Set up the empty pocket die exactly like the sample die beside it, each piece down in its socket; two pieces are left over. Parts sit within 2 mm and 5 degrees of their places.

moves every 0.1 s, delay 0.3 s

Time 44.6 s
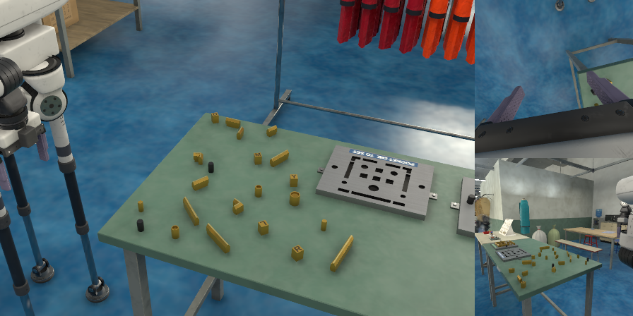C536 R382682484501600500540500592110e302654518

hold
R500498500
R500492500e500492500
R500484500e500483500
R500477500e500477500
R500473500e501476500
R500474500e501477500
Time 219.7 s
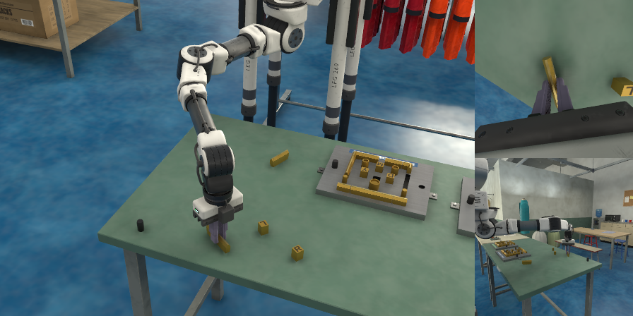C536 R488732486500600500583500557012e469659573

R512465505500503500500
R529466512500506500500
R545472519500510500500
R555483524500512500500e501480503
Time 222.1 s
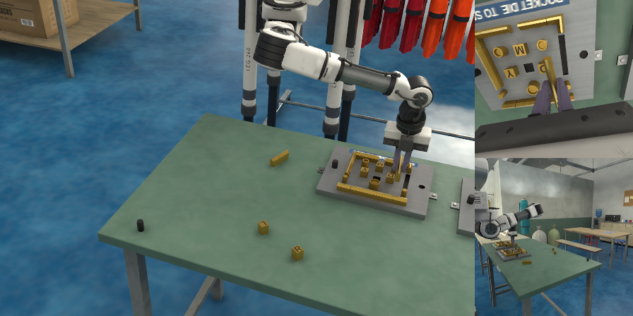C536 R612718540500600500594500466012e524638551

R501512500
R500505500
hold
hold
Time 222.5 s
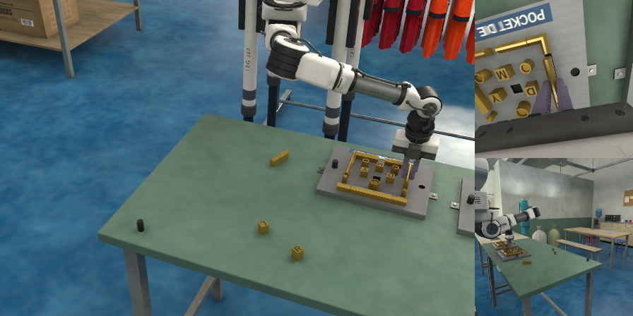C536 R616726542501600500593499464012e528643550

hold
hold
hold
R499499500
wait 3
R501499501
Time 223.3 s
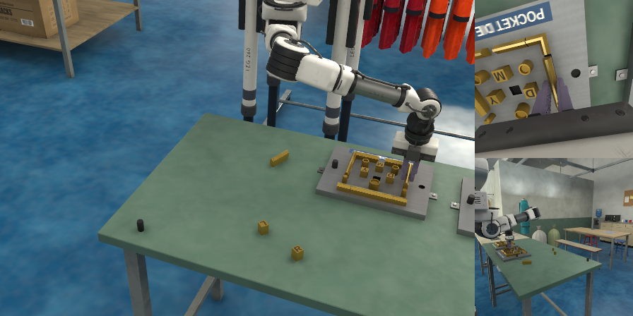C536 R616726542501600500593500464012e528643550

R501500502
R501502502
R501504501e502499500
R501504501
R500504500
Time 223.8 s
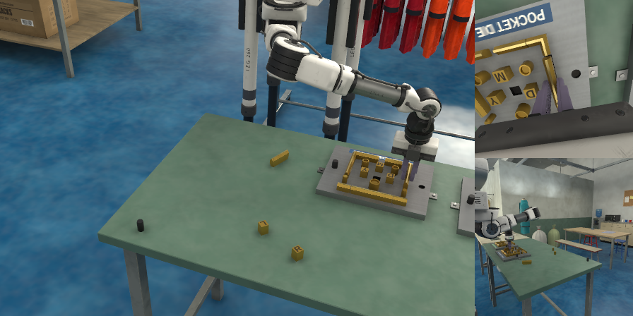C536 R616727543501600500593500464012e528644550

R500504500
R500504500
R500503500
hold
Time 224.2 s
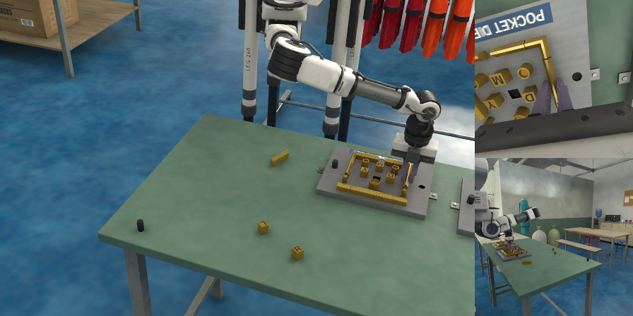C536 R616729543501600500593500464012e529644550

hold
R500501500500500500510
R500501500500500500507
hold
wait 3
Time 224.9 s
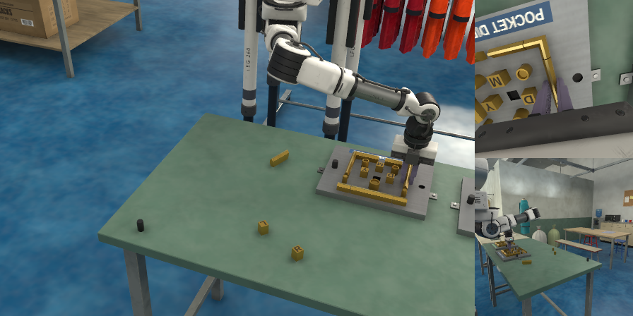C536 R616730543501600500593499464012e529645550

hold
hold
R500492500
R498484499500500500522
R492477493500502500500
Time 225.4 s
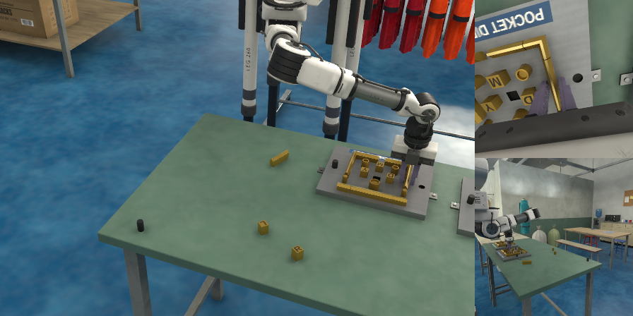C536 R616730543501600500593499464019e529645550

R483475486500504500500e483484505
R469479475500507500500e474486506
R458486465500509500500e466491507
R452494460500510500500e465498507
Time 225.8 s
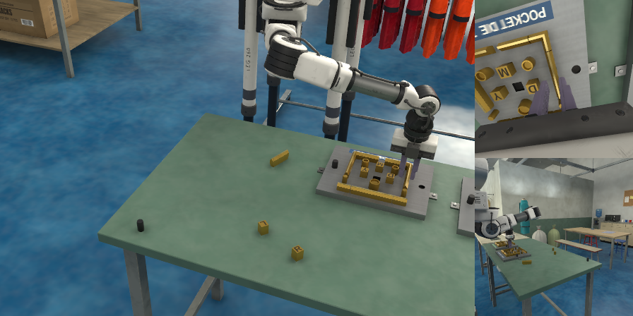C536 R613721540501600500592499461028e524640551

R451499460500511500500e466500508
R451500461500511501500e470501508
R451500460500511501500e473502508
R451500460500511500500e477504507
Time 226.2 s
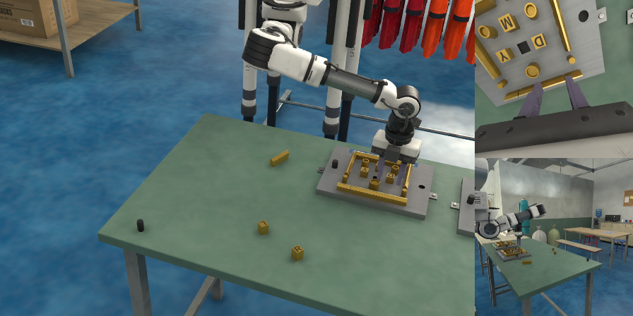C536 R594718523501600500585499448041e509638554

R452500460500511500500e481504506
R452500460500510501500e484506505
R452500460500510501500e487507504
R451500460499511500500e489507503
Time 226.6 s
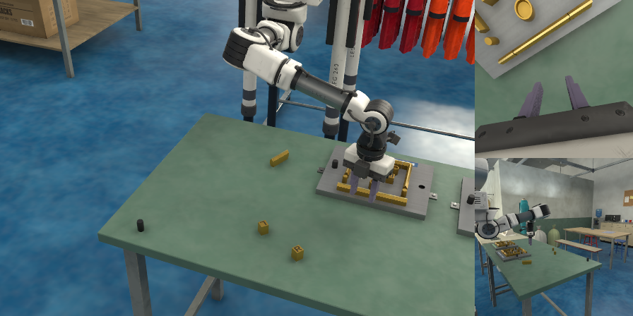C536 R573717506501600500576500435041e499639557

R452500460499511500500e494507501
R454502462499510501500e499510498
R458505465500509501500e503513496
R466509471500507500500e505513495
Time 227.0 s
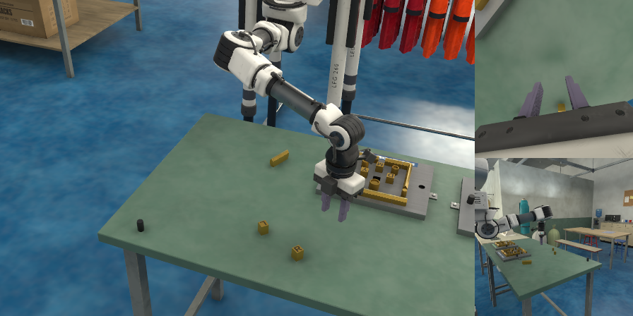C536 R552717489501600500565500424041e495643558

R474512478499506500500
R485514487
R493513493
R498508497
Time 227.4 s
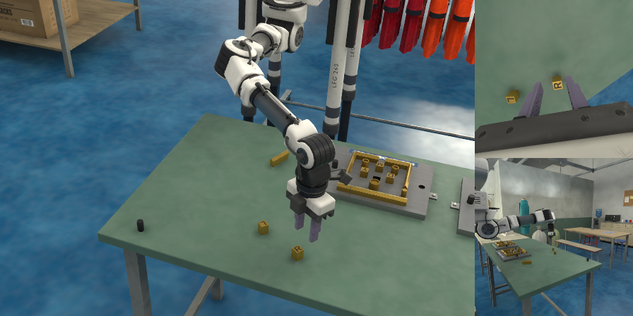C536 R537721476501600501556500417041e496648556

hold
hold
R500500500500501500500
R500500500
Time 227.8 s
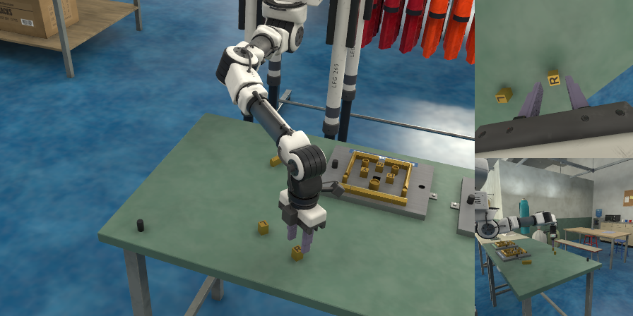C536 R535725474500600500555500416041e497651556

hold
R501501500
R501507500
R500513499500501500500
R500516499
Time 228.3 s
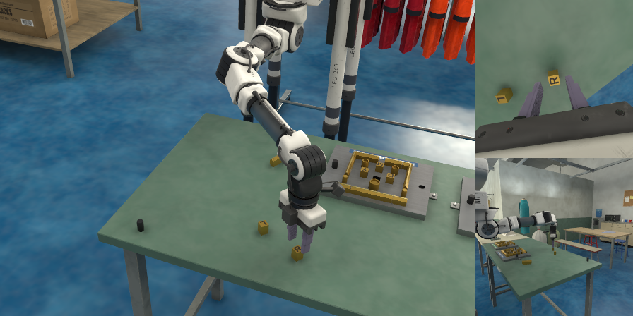C536 R535725474500600500554500416041e497651555

R500516500500501500460
R500510500
R500504500
R500501500
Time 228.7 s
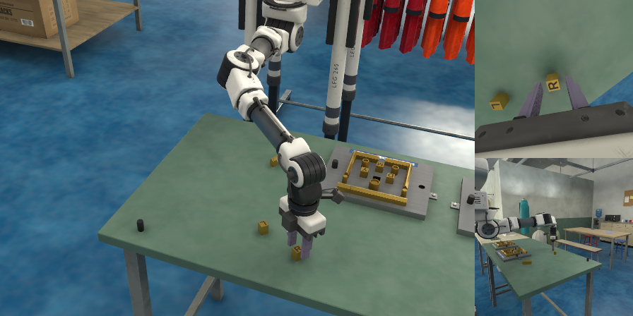C536 R535731474500600500553500415041e497655555

hold
hold
hold
hold
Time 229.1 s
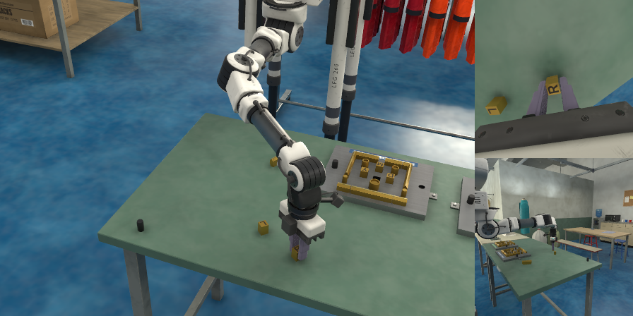C536 R535732474500600500553500415020e498655555

hold
R500494500
R500486501500499500500e499490501
R503474504500496500500e497483503
R508466509500492500500e495478505
R519467521500482500500e491477507
R529472533500471500500e487478510
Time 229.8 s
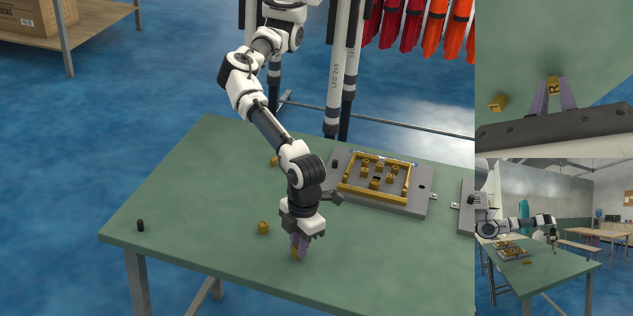C536 R535728474500600500554500416019e497652556

R534482540501465500500e488482510
R536491542501464500500e492488507
R536498543501463500500e494493505
R536500543501463500500e497496503
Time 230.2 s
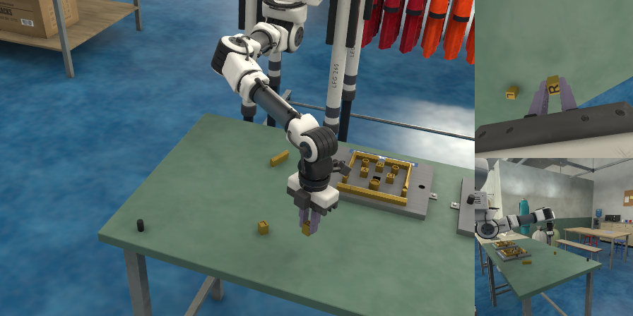C536 R544715485500600499578499437019e492642559

R536500543501463500500e501497500
R537500542501463500500e504499498
R537500542501463500500e506499497
R537501542501463500500e510500495
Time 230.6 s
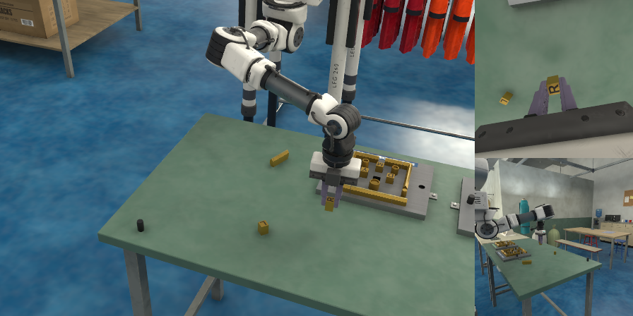C536 R559714503500600500599500486019e490640561

R536500542500463500500e512500494
R536500542501463499500e514501493
R536501542501464499500e517502492
R535503541501464500500e522505490
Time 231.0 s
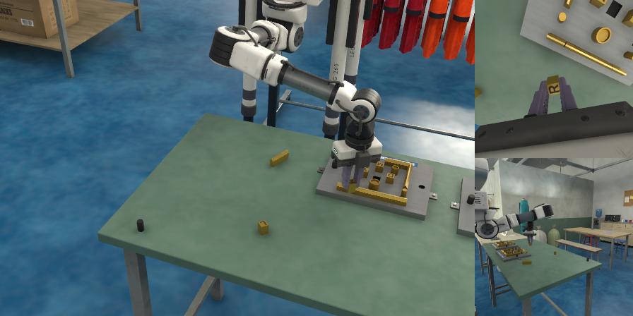C536 R575714521499600500592501540019e494639559

R532507538500467500500e522506490
R528512533500472500500e522509490
R519519521500481500500e516511492
R509524511501491500500e508512495
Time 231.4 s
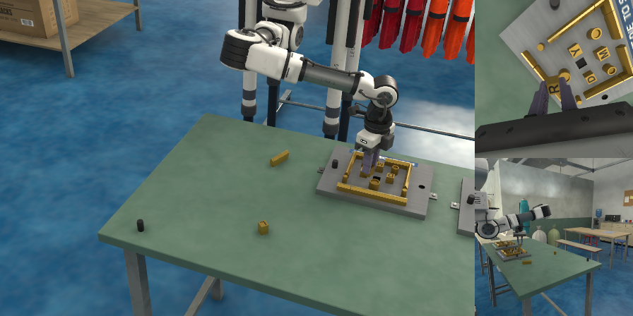C536 R590715539499600500558500582019e503641555

R502520503500497499500
R501512501
R500505500500500500500
hold
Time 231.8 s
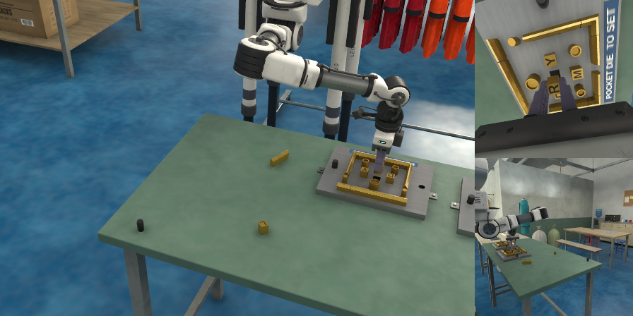C536 R596724547500600500537500593019e508646553

hold
hold
R500500500
hold
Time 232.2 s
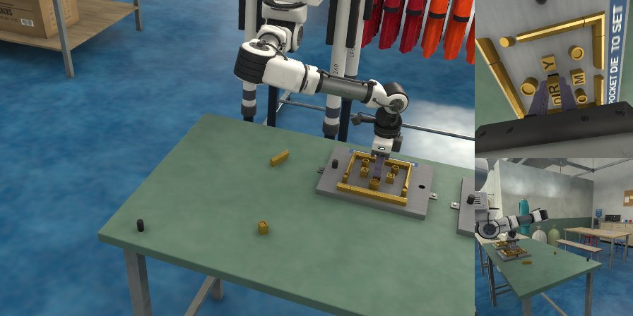C536 R596726547500600500536500593019e508646552

R500502500
R500504500
R500505500
R500504500
R500504500
R500505500
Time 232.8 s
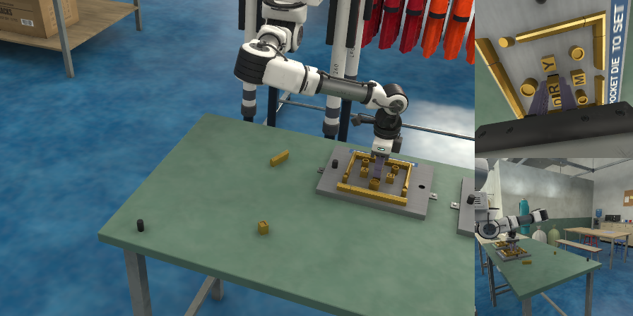C536 R596727547500600500536500593019e508647552

R500504500
hold
hold
R500500500500500500510
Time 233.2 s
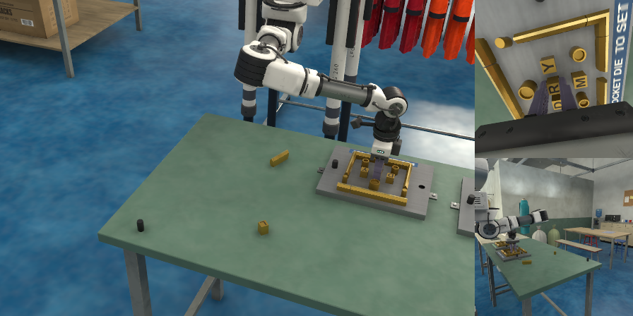C536 R596729547500600500536500593019e508649552

R500500500500500500507
hold
hold
hold
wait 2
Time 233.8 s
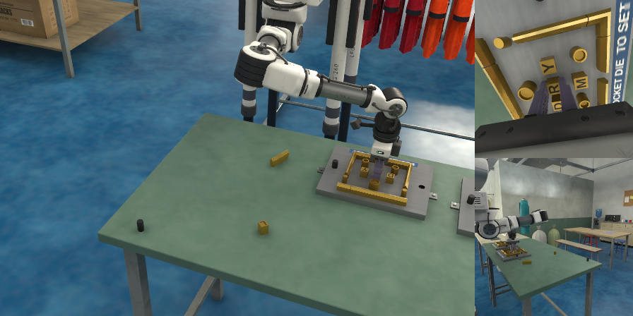C536 R596729547500600500536500593026e508649552

hold
R500492500
R498484500500500500511
R489478497e488485506
R476476493
R459480487
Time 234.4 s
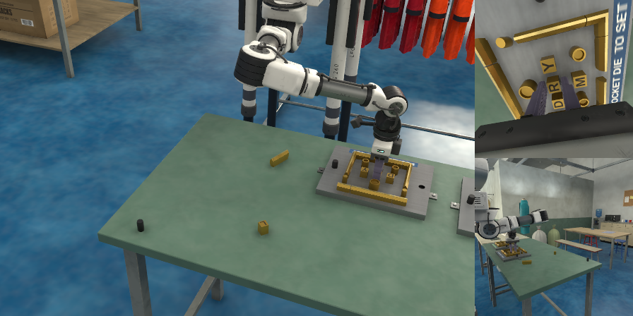C536 R596726547500600500537500593026e507647552

R446488483500501500500
R439495481e449495528
R438499481e453496530
R438500481e457499531
